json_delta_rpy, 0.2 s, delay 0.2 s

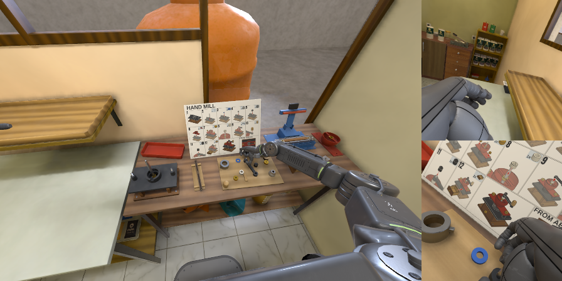R 563 -259 40, -9 33 -94, 97 26 0, 27, tips 13 12 90, 13 66 92, 5 37 62, -9 34 55, -18 33 50. L 398 420 482, 79 25 -56, 30 -95 0, 81, tips 13 10 103, 18 -89 104, 3 -89 105, -11 -90 102, -24 -88 86. Base. Head -9 46. Camera 132 -12 668, 69 -10 -72, -15 -99 0

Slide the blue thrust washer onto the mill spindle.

{"right": {"position": {"x": 3.7, "y": 4.3, "z": -3.7}}}
